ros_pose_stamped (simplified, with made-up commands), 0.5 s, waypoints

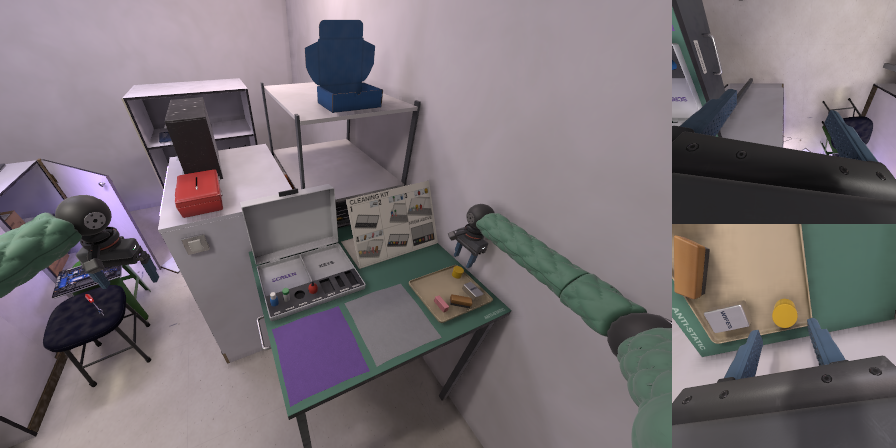R 805 -641 101, 0 0 -100, 97 22 0, 56. L 705 436 308, 0 0 -100, 0 100 0, 110. Base. Head -10 37. Camera 150 -16 852, 78 -14 -61, -17 -98 0
right_pose: {position: {x: 0.8048, y: -0.6413, z: 0.1011}, orientation: {x: 0.623, y: 0.782, z: 0.001, w: 0.000}}
right_gripper: {position: 0.0564}
left_pose: {position: {x: 0.7046, y: 0.4358, z: 0.3081}, orientation: {x: 0.000, y: -1.000, z: 0.000, w: 0.001}}
left_gripper: {position: 0.1100}
base: {forward: 0.0000, left: 0.0000, turn_left: 0.000}
head: {pan: -0.174, tilt: 0.645}

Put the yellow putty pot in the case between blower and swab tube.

right_pose: {position: {x: 0.8062, y: -0.6421, z: 0.0353}, orientation: {x: 0.623, y: 0.782, z: 0.000, w: 0.001}}
left_pose: {position: {x: 0.7047, y: 0.4359, z: 0.3081}, orientation: {x: 0.000, y: -1.000, z: 0.000, w: 0.001}}
base: {forward: 0.0000, left: 0.0001, turn_left: 0.000}
